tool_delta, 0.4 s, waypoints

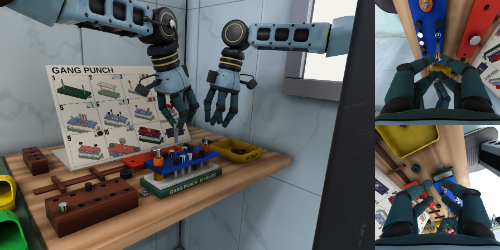R 84 156 669, -19 98 -6, 32 0 -95, 16, tips 19 -16 131, 19 16 131, -19 16 131, -19 -16 131. L -9 145 605, 26 94 23, -66 0 75, 7, tips 19 12 130, 19 -11 130, -19 -5 130, -19 5 130. Base. Camera 295, 1 25 97, 100 -3 0

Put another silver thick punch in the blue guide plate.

R499500500500500500499t500500500i500500500m500500500r500500500 L502500528499499500493t500485493i500523488m500522487r500479487
